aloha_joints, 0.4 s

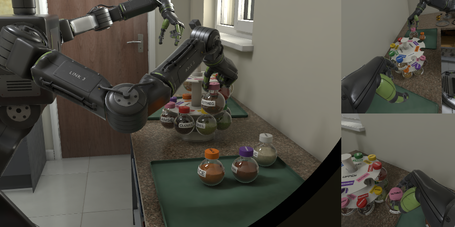R joints 63 32 -42 88 71 -71 39, 584 -79 250, -13 55 -83, 97 23 0, 22, tips 15 20 125, 15 68 126, 7 45 63, -10 42 56, -22 42 51. L joints 104 56 -85 53 127 -95 -39, 513 379 340, -26 -22 -94, -64 77 0, 48, tips 15 -4 124, 15 -89 126, 7 -43 74, -10 -40 66, -22 -39 59. Torso joints 447. Base. Camera 264 -1141 489, 16 94 -29, 99 -17 0
[1.814, 0.984, -1.491, 0.927, 2.214, -1.667, -0.680, 0.50, 0.015, -0.004, 0.124, 0.015, -0.089, 0.126, 0.007, -0.043, 0.074, -0.010, -0.040, 0.066, -0.022, -0.039, 0.059, 1.091, 0.552, -0.733, 1.538, 1.234, -1.233, 0.673, 0.23, 0.015, 0.020, 0.125, 0.015, 0.068, 0.126, 0.007, 0.045, 0.063, -0.010, 0.042, 0.056, -0.022, 0.042, 0.051, 0.447, 0.000, 0.000, 0.000]

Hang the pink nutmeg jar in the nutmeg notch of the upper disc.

[1.813, 0.985, -1.491, 0.932, 2.214, -1.664, -0.678, 0.49, 0.016, -0.003, 0.124, 0.015, -0.090, 0.125, 0.007, -0.043, 0.074, -0.010, -0.040, 0.066, -0.021, -0.039, 0.059, 1.155, 0.416, -0.804, 1.481, 1.219, -1.230, 0.686, 0.07, 0.016, 0.041, 0.120, 0.018, 0.047, 0.119, 0.007, 0.045, 0.063, -0.011, 0.042, 0.056, -0.022, 0.042, 0.050, 0.448, 0.000, 0.000, 0.000]
